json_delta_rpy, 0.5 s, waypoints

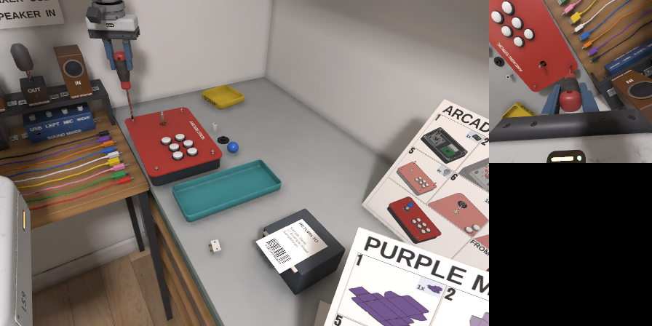R 425 494 224, 0 1 -100, -90 43 0, 31. Base. Camera 316 -346 554, 40 66 -63, 88 -48 6

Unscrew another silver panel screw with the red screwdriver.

{"arm": {"position": {"x": 0.8, "y": 1.2, "z": -1.2}, "rotation": {"roll": -0.7, "pitch": -0.5, "yaw": 66.3}, "grip": 0.20}, "base": {"forward": -0.1, "left": 0.0, "turn_left": 0.0}}
